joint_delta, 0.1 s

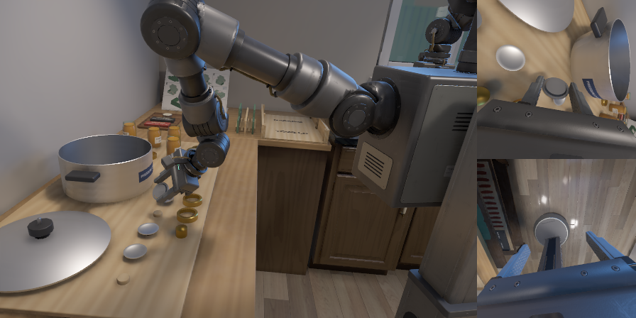R joints 139 28 -97 131 -71 43 -162, 353 -160 336, 0 0 -100, 0 -100 0, 110. L joints 8 117 -66 138 -20 -60 35, 239 657 97, 33 63 -70, 83 16 54, 50. Torso joints 747. Base. Camera -547 598 508, 91 -17 -37, -16 -99 7

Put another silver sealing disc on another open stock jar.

R500499500499500500500500 L528518458475563549701490 B500500500
